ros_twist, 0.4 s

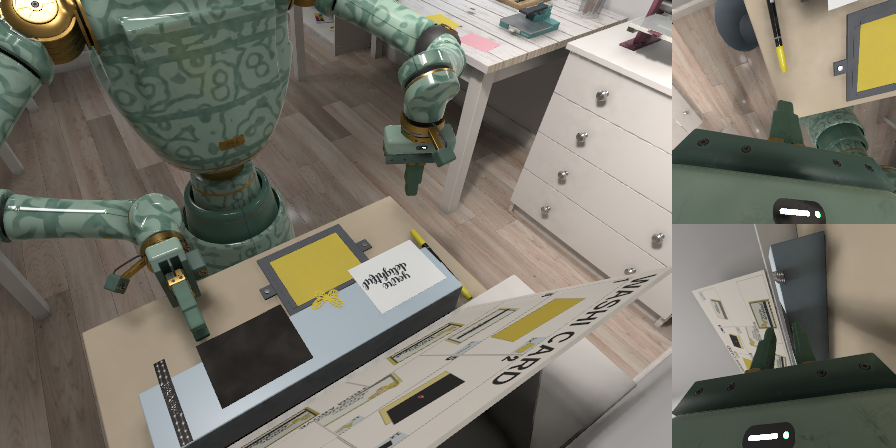R 582 -220 82, 99 -1 -14, -14 0 -99, 24. L 519 207 91, 1 0 -100, -49 -87 0, 0. Base. Camera 945 -219 616, -58 36 -73, 53 85 0

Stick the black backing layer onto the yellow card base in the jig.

right_twist: {linear: {x: 0.064, y: 0.001, z: -0.025}, angular: {x: -0.01, y: -0.27, z: 0.00}}
right_gripper: {position: 0.024}
left_twist: {linear: {x: 0.000, y: 0.000, z: 0.000}, angular: {x: 0.00, y: 0.00, z: 0.00}}
left_gripper: {position: 0.000}
cmd_vel: {linear: {x: 0.000, y: 0.000}, angular: {z: 0.000}}
